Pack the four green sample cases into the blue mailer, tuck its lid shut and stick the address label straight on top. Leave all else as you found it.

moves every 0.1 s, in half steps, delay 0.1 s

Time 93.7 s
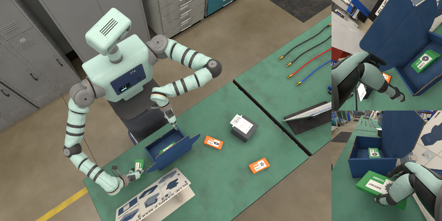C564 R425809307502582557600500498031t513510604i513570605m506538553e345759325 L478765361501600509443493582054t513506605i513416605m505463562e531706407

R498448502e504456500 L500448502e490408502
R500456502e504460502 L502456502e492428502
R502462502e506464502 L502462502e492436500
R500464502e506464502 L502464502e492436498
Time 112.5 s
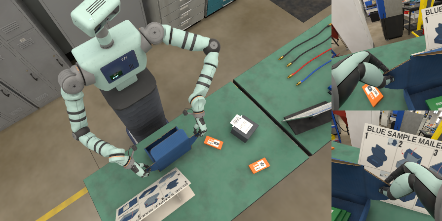C564 R446784302549584525540503408000t512531603i515540602m505539558e352763348 L510783347461584462427497569000t512467603i515458602m505461557e534718444

R491498524504530498500 L478500517498470506500i504518489m500500498
R493498526504530498500 L476500515498470506500
R499496526504530498500t506524488i504482489m500500498 L474498511498472504500
R503496528504530498500 L472496507498472504500t507478489m500501498
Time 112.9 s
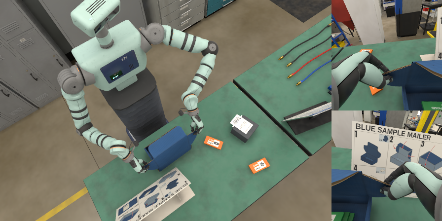C564 R444784306555582514516506402000t509533602i515541602m505540555e355770359 L507784351468582453413494548000t510465602i514457602m505461555e532726447

R505498530504528496500 L470496503498472506500
R509498530504528496500 L466498501498472506500
R513498532504528496500t507522489m500498499e529514535 L464498499498472506500t507479489i504519489e468560485
R513498530504528496500e523508521 L466498497498472504500e458572487
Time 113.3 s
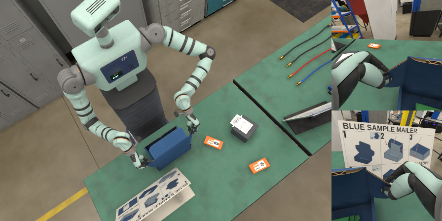C564 R445784310558581505497509400000t510534602i514543603m505540554e359773367 L503783351475581447405491531000t510465602i514456603m505462553e529732445

R513498528504528496500e520504515 L470498497498470504500e452572485
R515498526504528496500e522502511 L470500493496470504500e446572483
R517498524504528496500e526502509 L472500491496472504500e440570484
R519498523504528496500e530502509 L474500491498472504500t502477488e431568482
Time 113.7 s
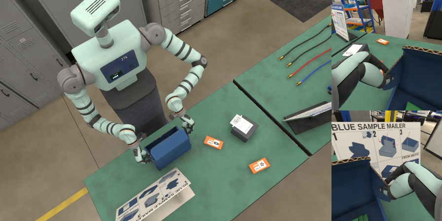C564 R447783315561579494476512404000t512533603i514543603m505538553e363774371 L498783351485579441401488509000t513466603i514455603m505462553e519747443

R519498521504526496500e530500509 L474500491498474504500e429562480
Re520500505 L480500493498484504500e454536487
R510500510502502498500t501523488i505477486
Lt500478488
